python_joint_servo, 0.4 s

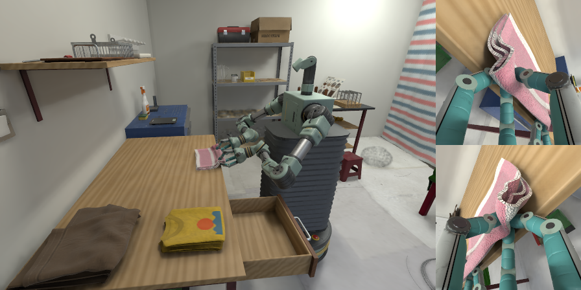R joints 52 29 -88 126 18 -108 -62, 531 -62 802, 93 12 -34, -34 -5 -94, 8, tips 0 -15 144, 8 5 143, -10 5 144. L joints 49 35 -84 129 16 -104 -66, 531 95 804, 93 -11 -34, 34 -4 94, 4, tips 0 15 145, 6 -5 143, -4 -6 142. Torso joints 251. Base. Camera 648 1193 1379, -8 -92 -39, -100 10 -1
right.servo_j([0.914, 0.513, -1.529, 2.204, 0.319, -1.885, -1.082])
right.gripper.move(0.008)
right.move_thumb(0.000, -0.015, 0.144)
right.move_index(0.008, 0.005, 0.143)
right.move_middle(-0.010, 0.005, 0.144)
left.servo_j([0.861, 0.602, -1.461, 2.247, 0.280, -1.816, -1.147])
left.gripper.move(0.004)
left.move_thumb(0.000, 0.015, 0.145)
left.move_index(0.006, -0.005, 0.143)
left.move_middle(-0.004, -0.006, 0.142)
torso.move(0.251)
base.move(0.000, 0.000, 0.000)

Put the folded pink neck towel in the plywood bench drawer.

right.servo_j([0.921, 0.501, -1.478, 2.212, 0.407, -1.925, -1.082])
right.gripper.move(0.000)
right.move_thumb(0.000, -0.003, 0.138)
right.move_index(-0.007, -0.004, 0.133)
right.move_middle(0.007, -0.004, 0.133)
left.servo_j([0.871, 0.587, -1.410, 2.256, 0.377, -1.862, -1.146])
left.gripper.move(0.000)
left.move_thumb(0.000, 0.001, 0.138)
left.move_index(-0.006, 0.004, 0.134)
left.move_middle(0.005, 0.003, 0.134)
